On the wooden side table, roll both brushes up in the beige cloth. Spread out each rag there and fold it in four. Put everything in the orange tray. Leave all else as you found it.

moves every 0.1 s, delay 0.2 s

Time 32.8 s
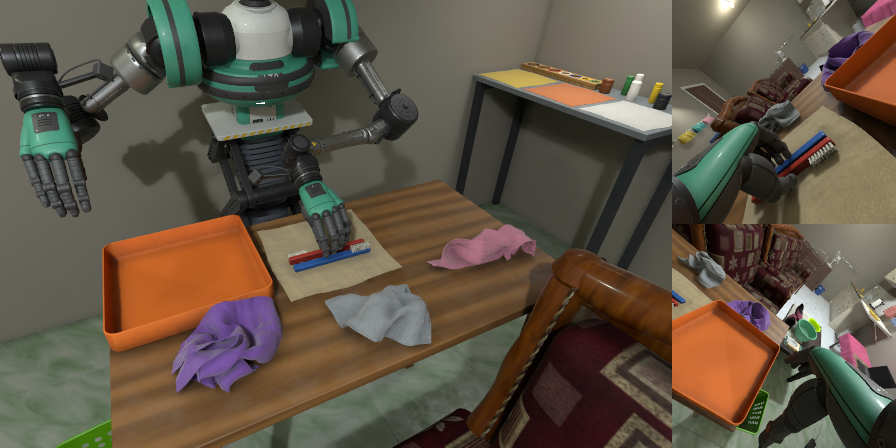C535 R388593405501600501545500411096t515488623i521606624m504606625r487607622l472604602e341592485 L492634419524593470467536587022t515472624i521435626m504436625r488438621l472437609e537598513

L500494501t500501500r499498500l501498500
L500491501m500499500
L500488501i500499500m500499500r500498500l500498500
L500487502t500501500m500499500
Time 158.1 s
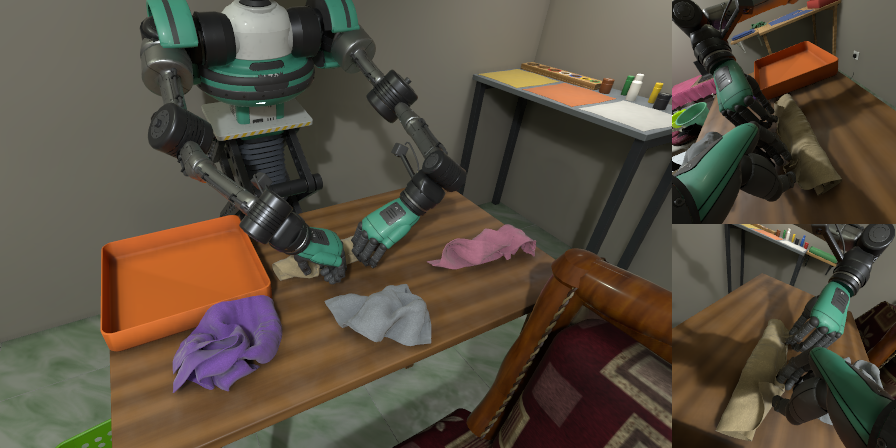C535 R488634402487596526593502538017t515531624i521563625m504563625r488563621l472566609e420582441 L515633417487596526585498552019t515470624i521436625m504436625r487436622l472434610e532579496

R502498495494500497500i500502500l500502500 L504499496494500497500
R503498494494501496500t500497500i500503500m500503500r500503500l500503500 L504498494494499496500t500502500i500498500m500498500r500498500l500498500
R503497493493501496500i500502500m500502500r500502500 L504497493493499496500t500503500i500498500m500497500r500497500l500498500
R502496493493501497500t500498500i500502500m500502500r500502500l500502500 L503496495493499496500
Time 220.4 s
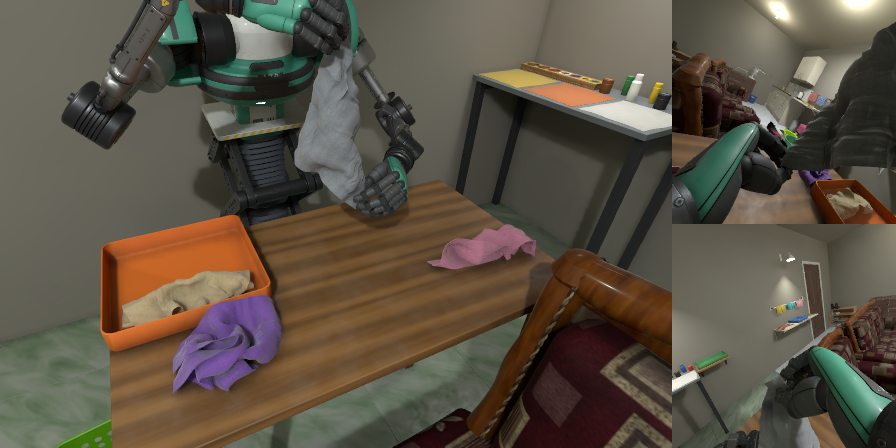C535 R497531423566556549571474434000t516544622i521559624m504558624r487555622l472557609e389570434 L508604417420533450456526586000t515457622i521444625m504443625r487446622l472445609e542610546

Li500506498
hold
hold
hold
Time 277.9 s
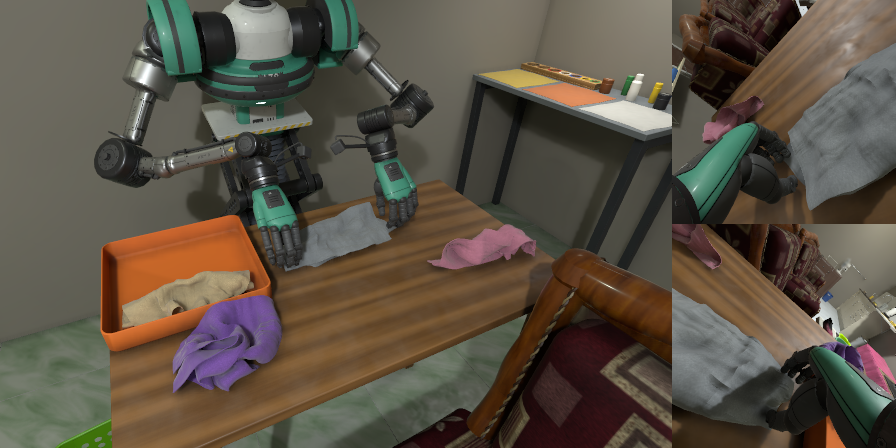C535 R472636419501600498545498411057t515512624i520584626m504584625r487581622l473583609e379607461 L528635448501598520455483588027t515474625i521432625m504432626r487432622l472430609e552599537

Ri500498500r500498500
Rm500499500l500499500 L500501500
Rm500499500
Rr500499500l500499500
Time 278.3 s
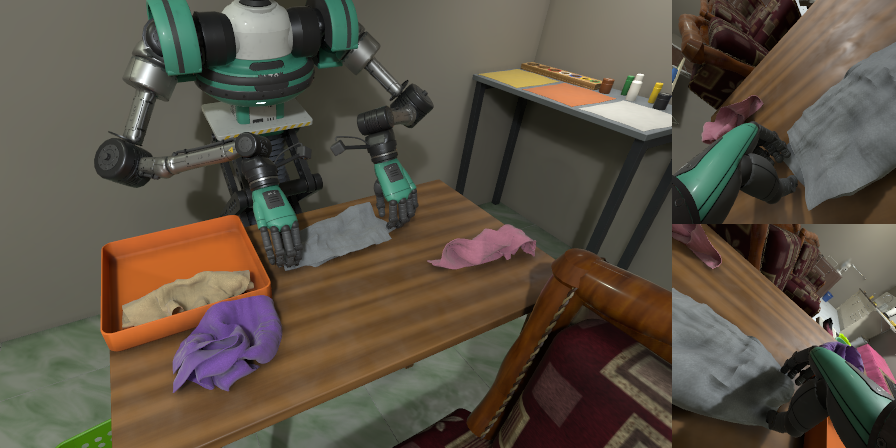C535 R472637419501600498545498411056t515512624i520583626m504582625r487578622l473580609e379607461 L528635448501598520455483588026t515474625i521433625m504432626r487432622l472430609e552599537

Rm500499500r500498500l500499500 L500501501
Rm500499500
Rl500499500
Rt500501501i501499500 L500501500
hold
R500501500t500500501m500501500r500503500l500502500
R500501500t500498500i500501500m500502500r500506500l500505500
Ri500502500m500503500r500508500l500508500
hold
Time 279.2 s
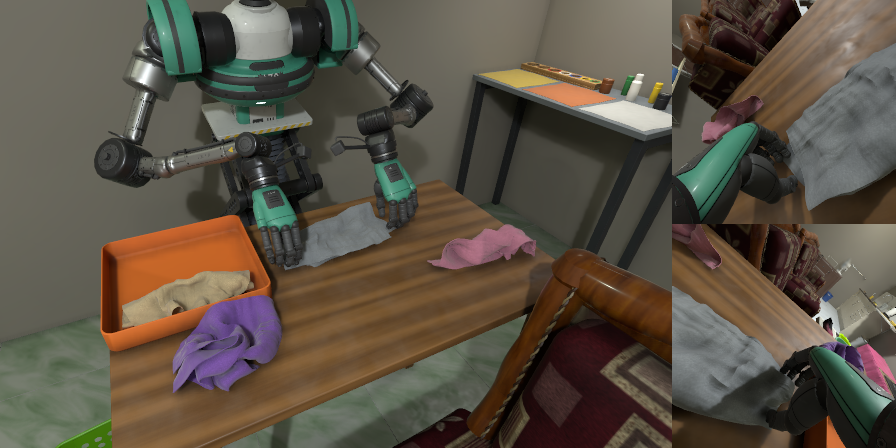C535 R472636419502600498545498411055t515512625i521582626m504582625r487577622l473579609e379607461 L528635448501598519455483588026t515474625i521433625m504432626r487432622l472430609e552599537

Rt500497500
Rt500495500i500503500m500503500r500503499l500502500 Li499499500
R500500500t500494500 Li499498500
Rm500502500r500502500l500502500
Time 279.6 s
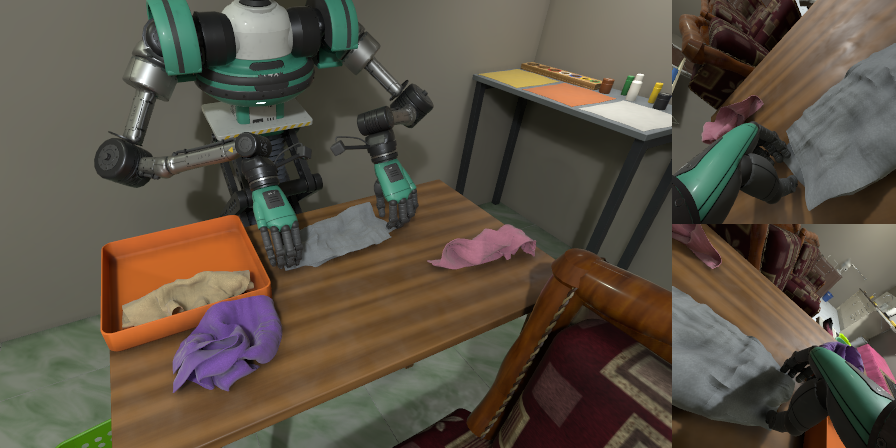C535 R472636419501600498545498411059t515510624i521584626m504585625r487585622l472587609e379607461 L528635448501598519455483588026t515474625i521433625m504432626r487432622l472430609e552599537

Rt500496500
R500501500t500495500i500503500m500502500r500503500l500502499 Li501498501
hold
Rt500494499i500504499m500504500r500504500l500504499
hold
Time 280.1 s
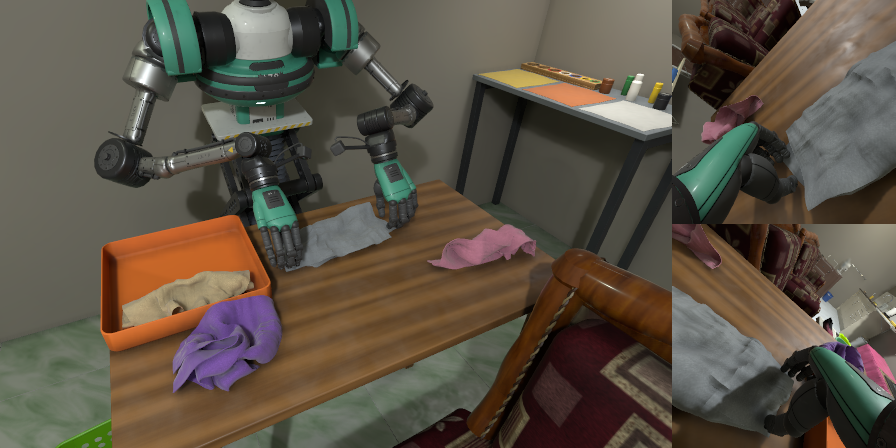C535 R472637419502600498545498411068t515504625i521588626m504587625r487588622l472589609e379607461 L528635448501598519455483588026t515474625i521433625m504432626r487432622l472430609e552599537

L500501499
L501501497
L502501494
Rt500500501 L502501493
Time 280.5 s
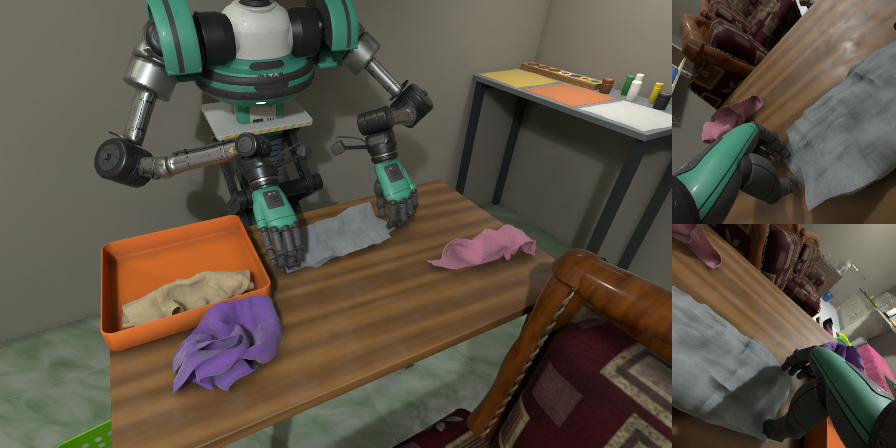C535 R472637419501600498545498411076t515500624i521591625m504590625r487591622l472593608e379607461 L528635448501598519455483588026t515474625i521434625m504432626r487432622l472430609e552599537

Rt500501501 L502501492i500496501
Rt500502501 L502502492
R500501500 L502502493
Rt500502500 L502502493
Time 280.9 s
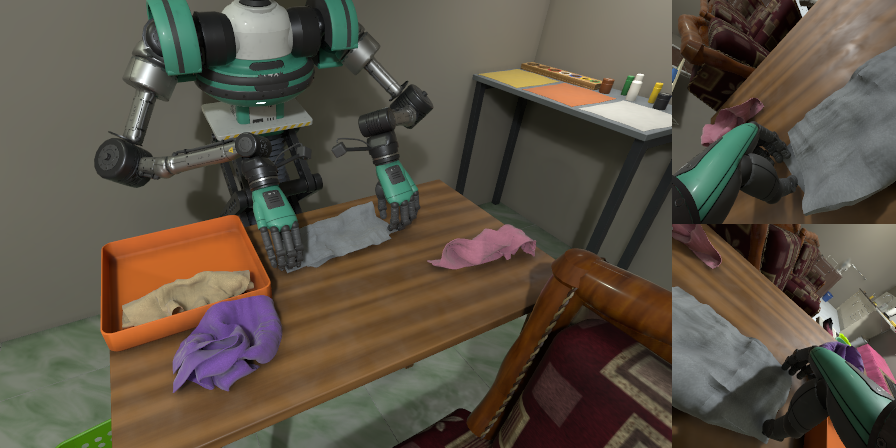C535 R472637419501600498545498411075t515500624i521591625m504591625r487591622l472593608e379607461 L529635445501598520455483588026t515474625i521434625m504432626r487432622l472430609e551599535

R500501500 L502502492i501495501
Rt500503500 L502502492i501494501
L502502492
L502502493i500493501
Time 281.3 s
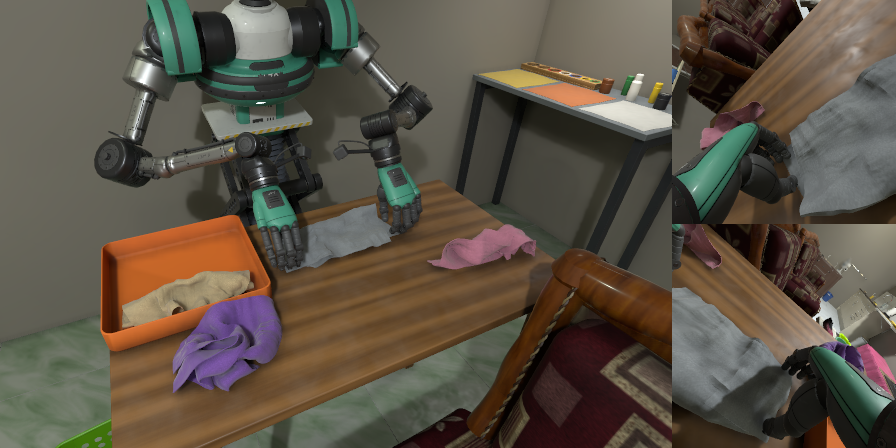C535 R472637420501600498545498411074t515501624i521591625m504591625r487591622l472593608e379607461 L529635442501598519455483588025t515474625i521435625m504432626r487432622l472430609e550599533

L502502493
Rt500503500 L503502492i500493501
L502502493
hold
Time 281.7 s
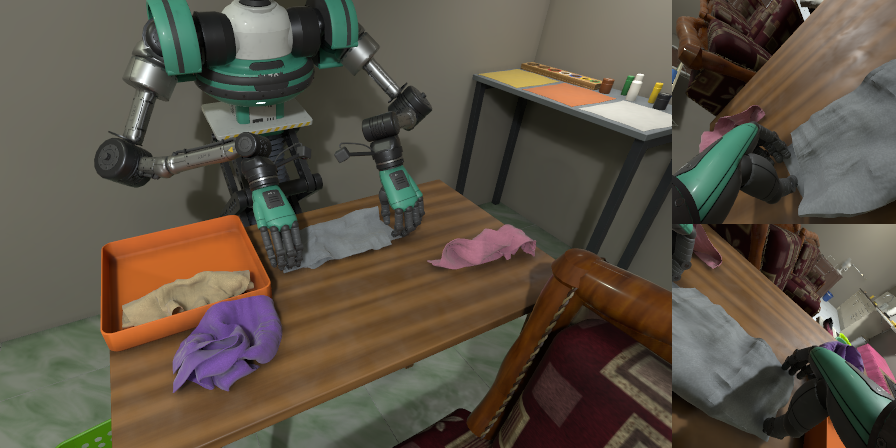C535 R472637420501600498545498411074t515502624i521591625m504591625r487591622l472593608e379607461 L530635440501598519455483588026t515474625i521434625m504432626r487432622l472430609e549598530

Rt499502500
L500503499
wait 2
R500492499500500499500t500502500i500499500l500499500 L501493503498500500500t500501500i501493502m500499500r500499500l501499500
R500483499500500497500t500503500m500499500r500499500 L501483505496500501500t500502500i501492502m500498500r500498500l501498500
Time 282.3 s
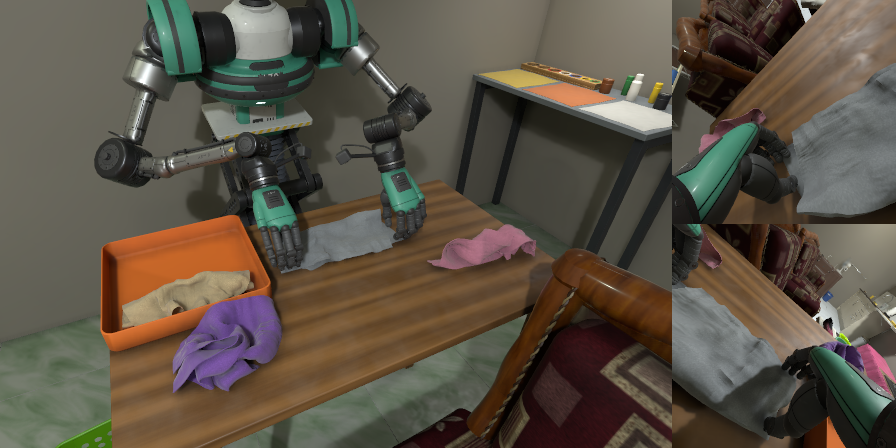C535 R472637420501600498545498411072t515503624i521591625m504591625r487591622l472593608e379607461 L530635438501598519455483588026t515474625i521433625m504432626r487432622l472430609e549598530

R500476499500500495500t500502500 L501477507494499501500i500497500
R500475501500499494500i500498500m500498500r500498500l500499501 L499477508492500502500t500502500i500502499r500498500l500498500
R499477500501499492500m500498500l501497501 L497483509491501502500i499504499m500499500
R499480499502499491500t500501500i500497500m500497500r500498500l500497501 L495489509490503502500m500499500r500498500
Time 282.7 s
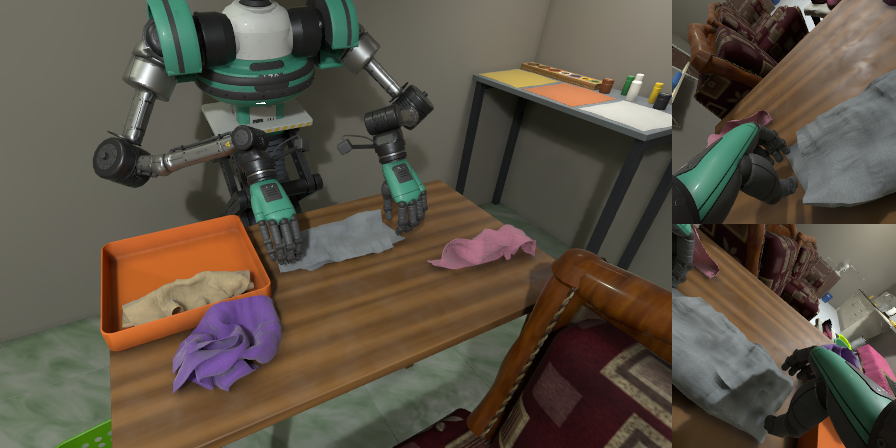C535 R472630419506600499545496411069t515505624i521590625m504590625r487590622l472592608e377606460 L531629440500599513455488588032t515476625i521426626m504431626r487431622l473428609e551597534

R499483497503500489500t500505501i500497501m500499500r500498500 L492493509489505502500t500501500l500499500
R498484496503499488500t500502500m500498500r500498500l500499500 L490494509489508502500t500502500i500499500m500498500r500498500l500498500
R498486496504499486500t500504500i500497500m500499500r500498500 L489495510488509503500
R498486496504498486500t500500499i500498500m500498500r500498500l500498500 L489496510488510503500
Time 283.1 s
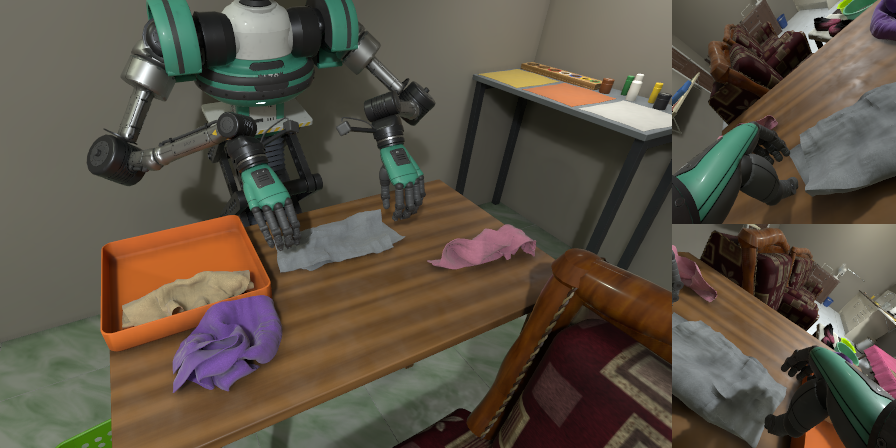C535 R472622418519598501545492411064t515508625i521587625m504587625r487588622l472589609e373605461 L528624443498600498460501592032t515477625i521430626m504430626r487429622l473427609e554598544

R498487496505498486500t500502500i500499500r500498500 L489497509489509503500
R498487495504498486500t500507500i500497500m500496500r500497500l500498500 L491498508491508503500
R498488495504499487500t500501500i499500500m500499500 L492501507492507503500
R498489496504499488500t500505500i500497500m500498500r500497500l500498500 L493503506492507502500
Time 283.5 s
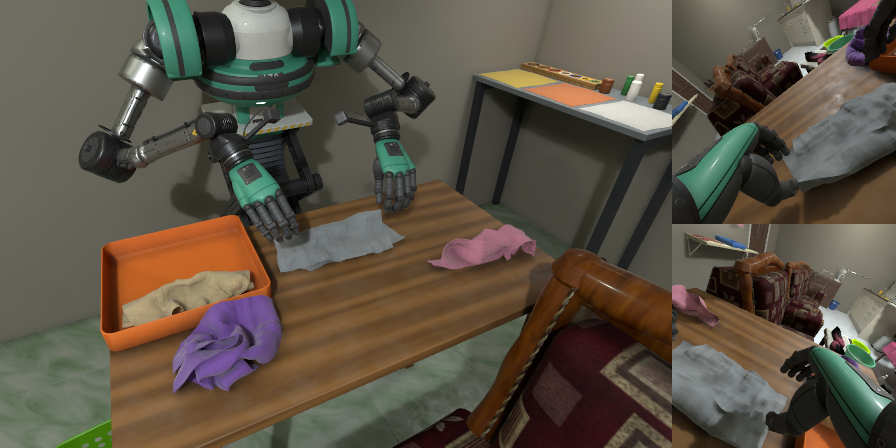C535 R472616417538592508545489412060t515510624i521584626m504586625r487586622l473587609e367604464 L524623446493598483472514595035t515478625i521428626m504428626r487428622l473426609e556596555

R498489496504498488500t500498500i500499500m500498500 L494505506492506502500
R498490496503498488500t500501500i500498500m500497500r500498500l500498500 L494506506493505502500
R498490496503498488500t500503500m500499500 L494508506494505502500
R499491496504498488500t500508500i500496500m500498500r500498500l500498500 L495508505495504501500
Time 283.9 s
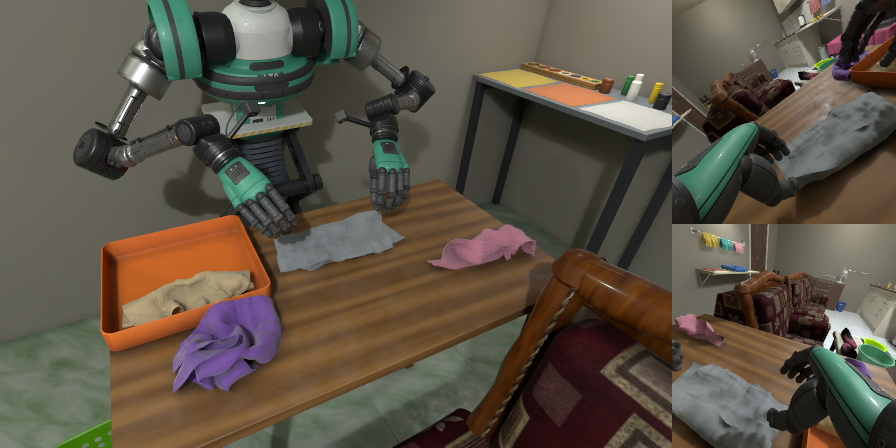C535 R472612416551585513545486412054t515514624i521582626m504583625r487583622l473584609e364604466 L521624448489596474479523595035t515478625i521428626m504428626r487428622l473426609e557595561

R499491496505498488500t500501500i500499500m500499500r500498500 L496509504496503501500
R499492496505498489500t500504500i500497500m500497500r500498500l500498500 L497509502497502501500
R499492497505498489500t500497500i500499500 L498509501
R500492497506498488500t500499500i500498500m500497500r500498500l500498500 L499509500
